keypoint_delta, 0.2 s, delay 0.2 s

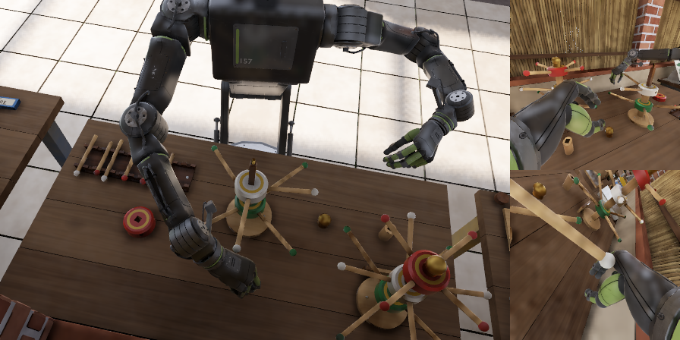R 3 927 246, -3 98 -20, 99 0 -16, 30, tips 15 24 124, 24 69 125, 6 69 125, -10 40 66, -22 39 59. L 393 811 551, -73 68 -10, 23 38 89, 30, tips 15 -24 125, 24 -69 126, 6 -69 125, -10 -40 66, -21 -39 60. Base. Camera 1073, 4 85 52, 100 -5 0

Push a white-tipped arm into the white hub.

R503512498504499498495499499t500500500i500500500m500500500r500500500l500500500 L500500500498498497500501505t500500500i500500500m500500500r499500500l500501499 B500500500
